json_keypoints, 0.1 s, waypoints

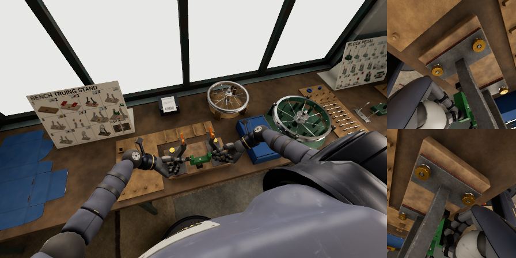R 366 -268 135, 24 97 3, -17 7 -98, 10, tips 15 34 124, 24 61 125, 5 58 125, -11 43 56, -22 42 51. L 398 -127 143, -22 -97 -6, 16 -10 98, 0, tips 13 -43 123, 17 -51 125, 7 -45 63, -10 -43 56, -22 -42 51. Base. Head -27 57. Camera 113 -32 853, 49 -25 -84, -45 -89 0
{"right": {"points": [336.5, -384.8, 131.0, 368.2, -269.6, 149.6, 363.2, -267.4, 119.8], "thumb": [15.0, 34.1, 124.2], "index": [23.6, 60.7, 124.9], "middle": [5.0, 58.3, 124.6], "ring": [-10.5, 43.1, 55.9], "little": [-22.0, 41.9, 50.7]}, "left": {"points": [424.1, -9.7, 150.3, 399.9, -127.6, 152.8, 396.6, -125.7, 133.2], "thumb": [12.7, -42.7, 123.3], "index": [16.7, -50.6, 125.4], "middle": [6.6, -45.0, 63.0], "ring": [-9.8, -43.0, 56.1], "little": [-22.0, -41.8, 51.1]}, "base": [0.0, 0.0, 0.000], "head": [-0.470, 0.991]}

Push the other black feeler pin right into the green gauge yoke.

{"right": {"points": [336.3, -384.3, 132.2, 368.5, -269.0, 152.2, 362.5, -266.7, 117.6], "thumb": [15.0, 31.1, 124.2], "index": [23.6, 63.7, 124.9], "middle": [5.0, 61.3, 124.6], "ring": [-10.7, 43.4, 55.8], "little": [-21.3, 41.0, 51.5]}, "left": {"points": [424.4, -7.6, 150.5, 400.1, -125.5, 154.0, 396.6, -123.6, 133.9], "thumb": [18.0, -62.9, 114.6], "index": [21.6, -27.5, 114.4], "middle": [6.6, -45.1, 62.9], "ring": [-10.6, -42.8, 56.6], "little": [-21.7, -41.9, 51.1]}, "base": [0.2, 0.0, 0.001], "head": [-0.468, 0.991]}
